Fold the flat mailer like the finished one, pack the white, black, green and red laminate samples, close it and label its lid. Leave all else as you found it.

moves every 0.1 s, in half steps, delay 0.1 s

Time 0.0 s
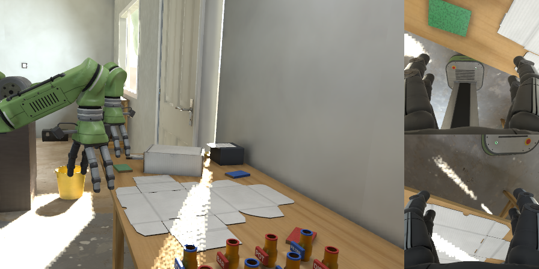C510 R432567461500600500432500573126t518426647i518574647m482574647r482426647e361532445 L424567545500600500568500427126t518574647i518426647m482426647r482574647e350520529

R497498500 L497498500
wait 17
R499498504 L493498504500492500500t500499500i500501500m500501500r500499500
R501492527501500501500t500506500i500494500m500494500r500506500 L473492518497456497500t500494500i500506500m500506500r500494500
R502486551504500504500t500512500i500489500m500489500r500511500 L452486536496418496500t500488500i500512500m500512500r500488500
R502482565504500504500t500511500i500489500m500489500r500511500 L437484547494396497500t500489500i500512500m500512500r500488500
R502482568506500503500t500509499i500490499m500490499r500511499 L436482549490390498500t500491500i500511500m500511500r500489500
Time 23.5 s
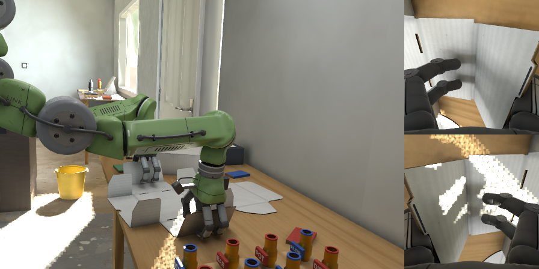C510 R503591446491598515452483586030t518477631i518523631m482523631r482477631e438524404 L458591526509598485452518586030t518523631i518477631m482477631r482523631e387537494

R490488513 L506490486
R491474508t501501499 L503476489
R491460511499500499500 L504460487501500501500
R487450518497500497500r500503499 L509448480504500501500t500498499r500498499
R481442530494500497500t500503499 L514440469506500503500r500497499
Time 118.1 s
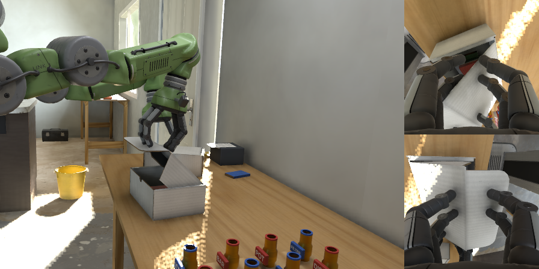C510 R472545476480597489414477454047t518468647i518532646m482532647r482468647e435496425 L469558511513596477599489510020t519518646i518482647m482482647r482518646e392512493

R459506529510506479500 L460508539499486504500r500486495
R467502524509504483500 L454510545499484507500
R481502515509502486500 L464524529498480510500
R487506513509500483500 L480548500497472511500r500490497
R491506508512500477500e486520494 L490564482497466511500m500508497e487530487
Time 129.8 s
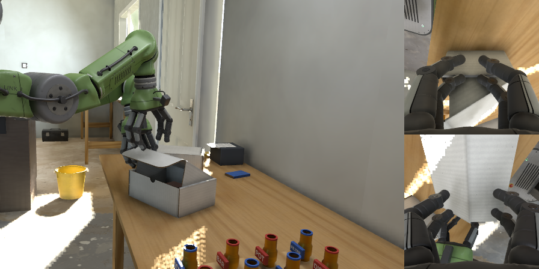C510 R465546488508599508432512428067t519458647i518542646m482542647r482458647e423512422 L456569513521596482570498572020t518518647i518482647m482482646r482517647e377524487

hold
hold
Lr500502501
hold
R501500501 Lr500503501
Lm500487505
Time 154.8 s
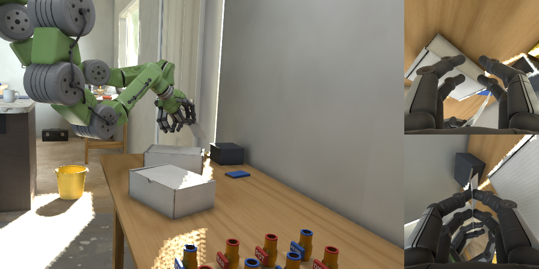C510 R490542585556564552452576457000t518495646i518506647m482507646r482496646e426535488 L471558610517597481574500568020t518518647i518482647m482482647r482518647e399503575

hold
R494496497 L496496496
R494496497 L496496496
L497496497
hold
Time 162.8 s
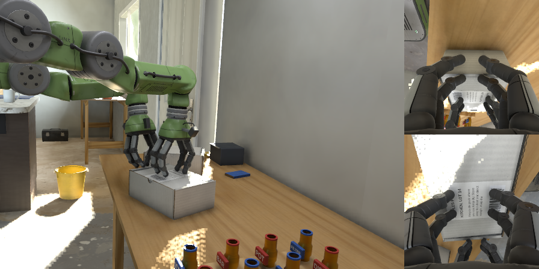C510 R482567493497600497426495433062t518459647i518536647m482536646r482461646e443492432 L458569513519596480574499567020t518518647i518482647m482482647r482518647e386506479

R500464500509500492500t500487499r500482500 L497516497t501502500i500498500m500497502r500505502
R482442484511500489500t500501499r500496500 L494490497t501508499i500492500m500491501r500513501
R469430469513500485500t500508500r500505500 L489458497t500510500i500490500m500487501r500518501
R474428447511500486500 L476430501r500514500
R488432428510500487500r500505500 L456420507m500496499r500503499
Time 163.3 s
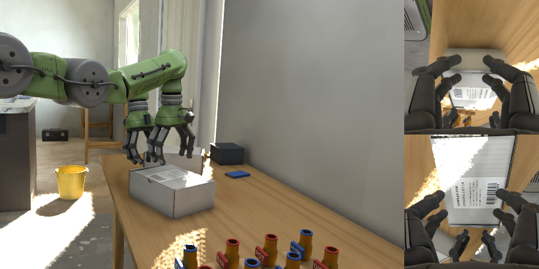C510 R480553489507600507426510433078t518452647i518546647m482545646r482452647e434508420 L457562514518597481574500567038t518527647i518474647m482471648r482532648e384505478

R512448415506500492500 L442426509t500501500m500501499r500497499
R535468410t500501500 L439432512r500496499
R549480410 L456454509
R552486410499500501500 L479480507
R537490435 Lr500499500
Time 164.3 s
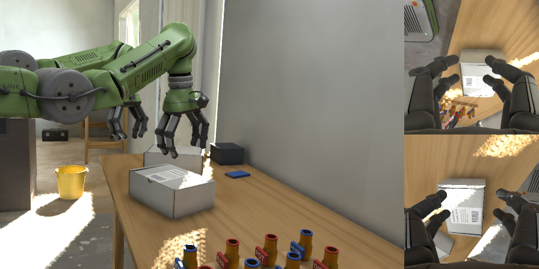C510 R490544463510599510427514433076t518454647i518546647m482546646r482454647e435511404 L445548516517597481574500567040t518528647i518472647m482471647r482528647e377502478

L500500497
R499502499 L500502497
hold
R499500499 L499500499
R499498499
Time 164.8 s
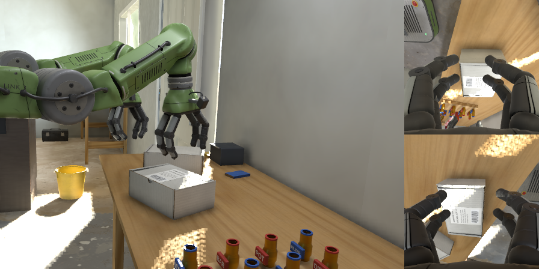C510 R490544463510599509427514433076t518454647i518546647m482546646r482454647e435511404 L445549516517597481574500567040t518528647i518472647m482471647r482528647e377502478

hold
hold
hold
hold
hold
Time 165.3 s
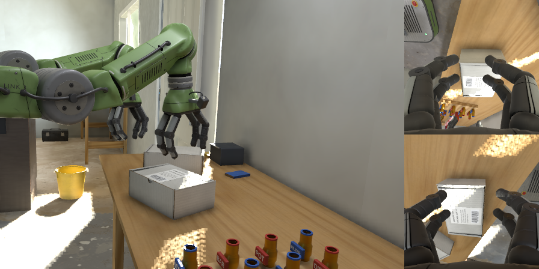C510 R490544463510599509427514433076t518454647i518546647m482546646r482454647e435511404 L445549516517597481574500567040t518528647i518472647m482471647r482528647e377502478

hold
hold
hold
hold
hold
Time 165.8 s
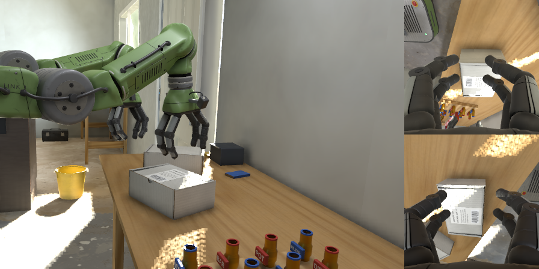C510 R490544463510599509427514433076t518454647i518546647m482546646r482454647e435511404 L445549516517597481574500567040t518528647i518472647m482471647r482528647e377502478

done
